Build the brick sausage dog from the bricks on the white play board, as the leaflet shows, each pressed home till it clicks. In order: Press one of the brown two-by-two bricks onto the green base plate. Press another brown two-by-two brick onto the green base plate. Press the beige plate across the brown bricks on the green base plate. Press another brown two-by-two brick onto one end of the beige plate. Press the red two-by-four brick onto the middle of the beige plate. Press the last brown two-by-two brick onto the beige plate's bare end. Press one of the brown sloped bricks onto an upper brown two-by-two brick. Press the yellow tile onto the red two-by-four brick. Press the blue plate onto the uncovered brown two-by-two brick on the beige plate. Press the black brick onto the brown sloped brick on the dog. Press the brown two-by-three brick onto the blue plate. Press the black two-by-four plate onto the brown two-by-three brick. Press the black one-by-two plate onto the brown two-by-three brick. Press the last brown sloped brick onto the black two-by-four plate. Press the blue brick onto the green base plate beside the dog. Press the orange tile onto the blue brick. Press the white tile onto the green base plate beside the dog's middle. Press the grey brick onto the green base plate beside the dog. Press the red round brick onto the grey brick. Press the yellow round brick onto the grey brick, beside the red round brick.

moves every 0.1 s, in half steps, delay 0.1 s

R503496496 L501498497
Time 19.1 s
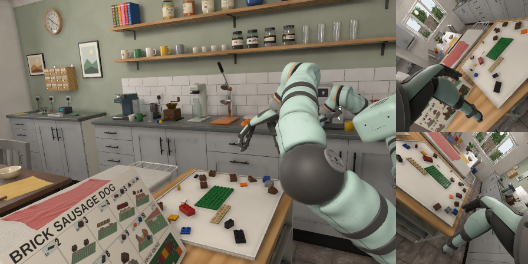C513 R604580515500600500415500553081t513490603i518589604m503589605e687573515 L536557426500600500585500447081t513510603i518411604m503410605e538545347

R504490495 L503490496e503494498
R506478494501500502500e509474491 L506476494501500502500e514474492
R506462494e516448484 L508462493e520454487
R508450493e523424476 L509450491e523444487
R508442493e524408466 L505444493e522442490
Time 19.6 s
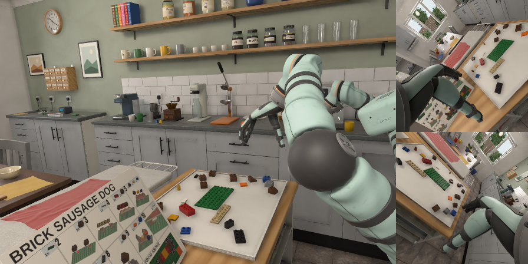C513 R605572515499600500415499553081t513490603i518589604m503589605e690563512 L537550425499600500585501447081t513510603i518411604m503410605e543535345

R503448496e525406463 L501448497e519446494
R499454498e523408462 L497454499e516450496
R500458500e519412464 L497458499e513454495
R502456499501500502500e515414464 L499456498e513454495
R501458497e511418466 L501458497e511456496
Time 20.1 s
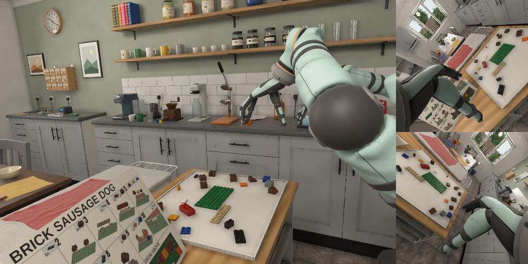C513 R605559515499600500415499553081t513490603i518589604m503589605e696538501 L537537425500600500585500447081t513510603i518411604m503410605e548520343

R501458497e506422469 L501460497e510458497
R501460497500500500500e502426471 L499462498e508460498
R499462498e500428475 L497462499e509460500
R497464499e498430476 L497464499e509460500
R498470501500500500500e496436480 L497470499e506462499
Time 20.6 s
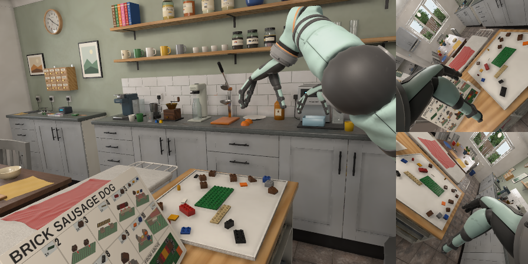C513 R605549515500600500415500553081t513490603i518589604m503589605e697517493 L537527425500600500585500447081t513510603i518411604m503410605e551508342

R500482500e495452487 L497482499e503472498
R499494498500500500500 L497496499
R499498498
L499498498499500498500
hold
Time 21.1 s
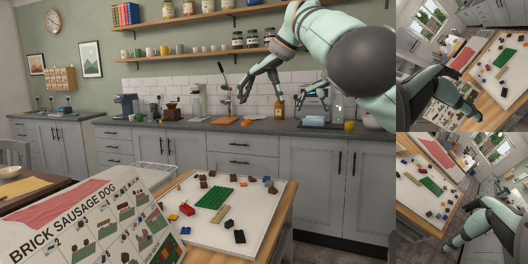C513 R604547515500600500415500553081t513490603i518589604m503589605e697511492 L536525426500600500585500447081t513510603i518411604m503410605e552505342

hold
B501499502
B505496511
B512492524
B519488538
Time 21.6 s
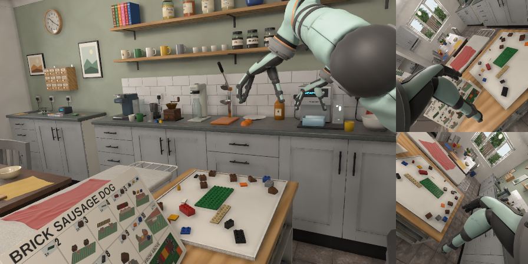C513 R599546515500600500413500550081t513490603i518589604m503589605e692511496 L534525423500600500587500450081t513510603i518411604m503410605e552505342

L493500508500500500500 B526484551
L494500506 B531480561
B534478568
B536478571
B537478572
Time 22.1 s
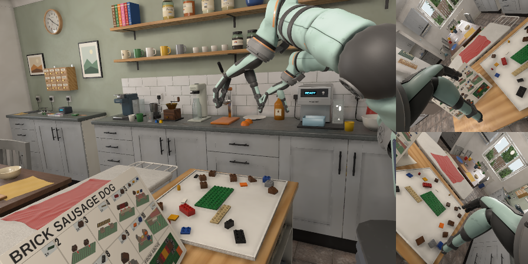C513 R559547518500600500404500529081t513490603i518589604m503589605e655511519 L517525414500600500596500471081t513510603i518411604m503410605e555505337

B536478570
B533479565
B528482556
B523486546
B517489533
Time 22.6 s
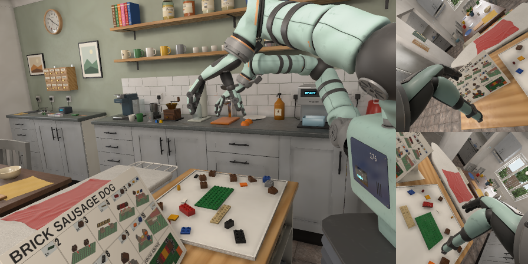C513 R521548510500600500400500506081t513490603i518589604m503589605e615511533 L504525399500600500600500494081t513510603i518411604m503410605e559505332

B509494518
hold
hold
hold
hold
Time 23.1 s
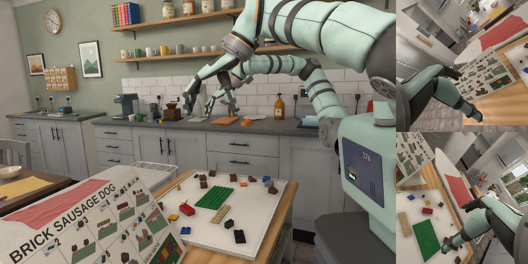C513 R517547507500600500400500503081t513490603i518589604m503589605e609511535 L504525396500600500600500497081t513510603i518411604m503410605e560505332

hold
hold
hold
hold
hold
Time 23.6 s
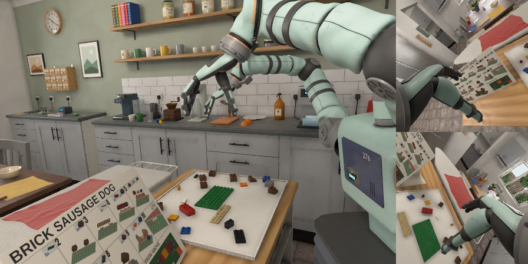C513 R516547508500600500400500503081t513490603i518589604m503589605e609511535 L503525396500600500600500497081t513510603i518411604m503410605e559505332

hold
R501506506
R500516516500502500500
R498530533500504500500
R498544549500506500500
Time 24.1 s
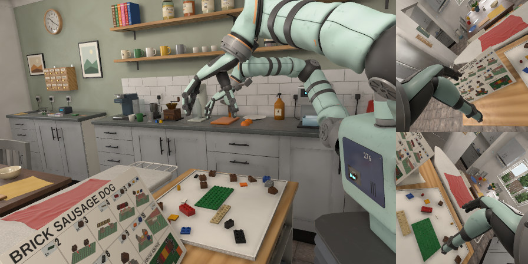C513 R516551512500600500400500504081t513490603i518589604m503589605e609514537 L503525396500600500600500497081t513510603i518411604m503410605e559505332

R497556561500508500500
R497564568501508502500
R496568571503508501500
R496570571502508499500
R496570571502508499500
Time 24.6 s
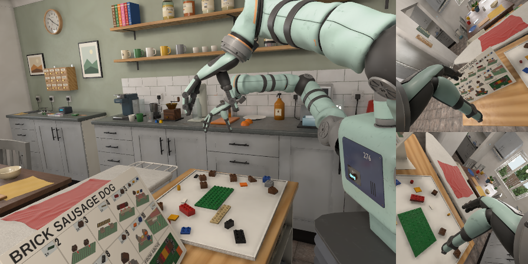C513 R514570531500600499401500512081t513490603i518589604m503589605e609528547 L503525396500600500600500497081t513510603i518411604m503410605e559505332

R498568570503508501500
R498568570503510501500
R497568573501510502500
R495568574501508502500
R494570572503508501500
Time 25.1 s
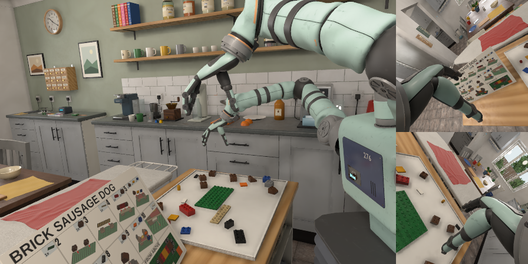C513 R512590551500600499402500519081t513490603i518589604m503590605e608533549 L503525396500600500600500497081t513510603i518411604m503410605e559505332

R496570571502510499500
R495568569500510500500
R495568569503508501500
R495570569503508501500
R496564562501508502500
